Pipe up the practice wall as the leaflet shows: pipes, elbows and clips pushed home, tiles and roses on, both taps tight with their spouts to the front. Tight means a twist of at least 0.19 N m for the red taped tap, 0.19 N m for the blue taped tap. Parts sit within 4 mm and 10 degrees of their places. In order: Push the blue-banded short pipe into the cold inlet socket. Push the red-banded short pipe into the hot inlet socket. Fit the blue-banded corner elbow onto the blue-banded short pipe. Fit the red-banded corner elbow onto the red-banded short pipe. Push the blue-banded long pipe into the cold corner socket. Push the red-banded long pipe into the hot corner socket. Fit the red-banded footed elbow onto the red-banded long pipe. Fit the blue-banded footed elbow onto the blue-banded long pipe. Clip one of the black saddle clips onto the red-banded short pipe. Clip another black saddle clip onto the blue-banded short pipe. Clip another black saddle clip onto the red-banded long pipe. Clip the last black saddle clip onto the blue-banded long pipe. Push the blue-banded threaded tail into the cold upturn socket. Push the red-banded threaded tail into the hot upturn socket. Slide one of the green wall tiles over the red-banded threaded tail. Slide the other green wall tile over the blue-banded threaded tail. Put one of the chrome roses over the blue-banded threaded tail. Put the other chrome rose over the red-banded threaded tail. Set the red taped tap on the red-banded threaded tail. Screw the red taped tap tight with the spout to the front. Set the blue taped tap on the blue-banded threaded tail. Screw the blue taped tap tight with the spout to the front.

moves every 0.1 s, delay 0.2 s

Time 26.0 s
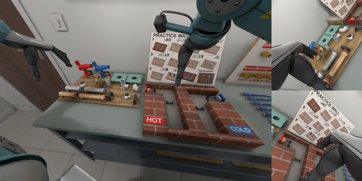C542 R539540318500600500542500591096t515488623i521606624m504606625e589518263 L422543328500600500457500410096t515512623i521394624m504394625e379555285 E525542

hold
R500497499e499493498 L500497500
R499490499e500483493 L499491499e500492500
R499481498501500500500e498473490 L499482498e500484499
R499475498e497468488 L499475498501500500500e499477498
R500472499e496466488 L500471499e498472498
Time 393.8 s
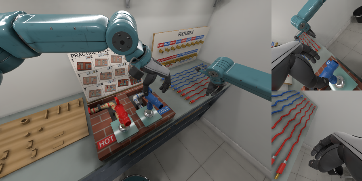C543 R612596346500600500596500528011t516534624i524560625m507560625e621547273 L519558312500600501407500464060t515490625i524416625m507416625e424513297 E500543

L500491489t500514498i499489500m500486500
hold
Li500496499
hold
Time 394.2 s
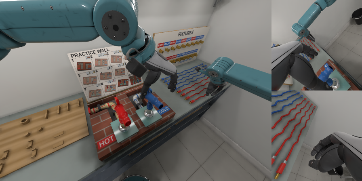C543 R612596346500600500596500528011t516534624i524560625m507560625e621548273 L519552304499600501407500464096t515509623i524397625m507395626e423508294 E500543

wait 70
Rt500498500i500502500m500502500
Rt500492500i500507500m500507500
Rt500487500i500512500m500512500
Rt500483500i500516500m500516500
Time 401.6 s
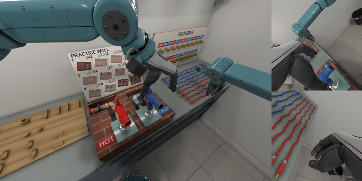C543 R612596346500600500596500528013t516533624i524561625m507562625e621548273 L519552304499600500407500464096t515512623i524395624m507394625e424508294 E500543

Rt500482500i500517500m500517500
Rt500482500i500517500m500517500
Rt500482500i500517500m500517500
Rt500482500i500517500m500517500
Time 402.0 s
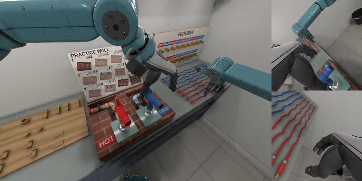C543 R612596346500600500596500528053t515513624i524581626m507581625e621548273 L519552304499600500407500464096t515512623i524395624m507394625e424508294 E500543

Rt500484499i500516499m500517500
Rt500490498
hold
Ri500501500
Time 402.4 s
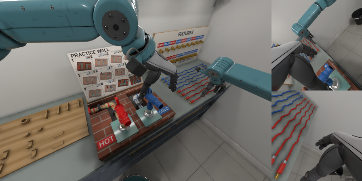C543 R612596346500600500596500528096t515491624i524604625m507603625e621548273 L519552304499600500407500464096t515512623i524395624m507394625e424508294 E500543

hold
Rt500499500
hold
hold
hold
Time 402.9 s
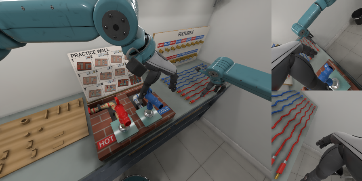C543 R612596346500600500596500528096t515488623i524604625m507606625e621548273 L519552304499600500407500464096t515512623i524395624m507394625e424508294 E500543

hold
hold
hold
hold
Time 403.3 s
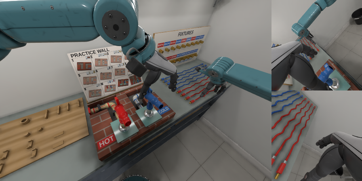C543 R612596346500600500596500528096t515488623i524604625m507606625e621548273 L519552304499600500407500464096t515512623i524395624m507394625e424508294 E500543

hold
R499500500
hold
hold
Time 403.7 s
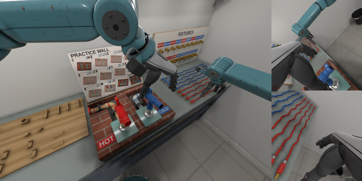C543 R612596346500600500596500528096t515488623i524604625m507606625e621548273 L519552304499600500407500464096t515512623i524395624m507394625e424508294 E500543

hold
hold
hold
hold
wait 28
done
